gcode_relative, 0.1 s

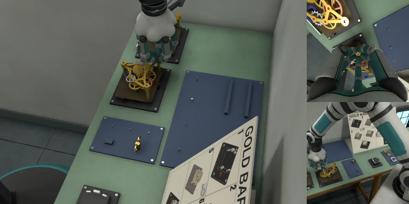R 591 34 76, 0 0 -100, -40 -92 0, 10, tips 0 -13 146, 13 -7 146, 9 10 146, -5 11 145, -12 -2 145. Base. Camera 421 -609 711, 14 61 -78, 95 -30 -6

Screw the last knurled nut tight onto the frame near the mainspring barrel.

G91 G1 X-0.1 Y-0.5 Z-0.2 A-0.1 B-0.2 C-11.1 S0.0
M100 (index) 0.4 1.3 -0.2
M100 (ring) -0.9 -0.6 0.1
M100 (little) 1.1 -1.3 -0.5
